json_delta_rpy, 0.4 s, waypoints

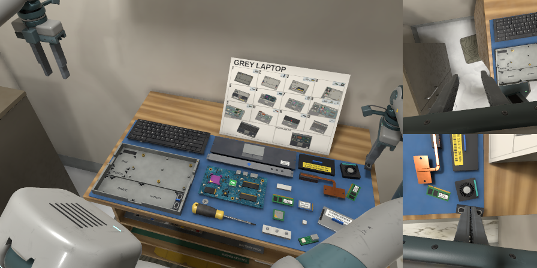R 636 -687 906, 0 0 -100, 93 -38 0, 3. L 698 338 1155, 0 0 -100, -19 -98 1, 52. Base. Camera -56 -180 1696, 69 6 -72, 8 -100 0

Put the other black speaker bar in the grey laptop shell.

{"right": {"position": {"x": -21.8, "y": 155.1, "z": 14.3}, "rotation": {"roll": 0.0, "pitch": 0.4, "yaw": 1.9}, "grip": 0.00}, "left": {"position": {"x": 0.1, "y": 0.0, "z": 0.0}, "rotation": {"roll": -0.1, "pitch": 0.0, "yaw": 0.0}}, "base": {"forward": -0.1, "left": 0.1, "turn_left": 0.0}}
